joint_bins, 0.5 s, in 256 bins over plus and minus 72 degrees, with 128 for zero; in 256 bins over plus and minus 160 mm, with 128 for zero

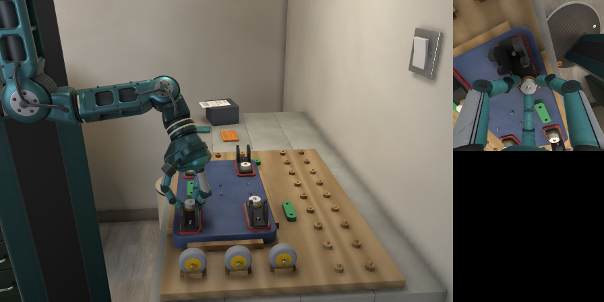R joints -65 -8 103 -35 -75 -118, 260 237 876, 0 0 -100, -100 -10 0, 29, tips 0 -24 151, 19 11 151, -20 11 151. Torso joints 827. Base. Camera 922 -137 1323, -75 53 -40, 59 81 -1

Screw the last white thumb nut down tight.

128 128 128 129 130 125 64 128 127 128 129 129 128 128 128 128 128 128 128 128
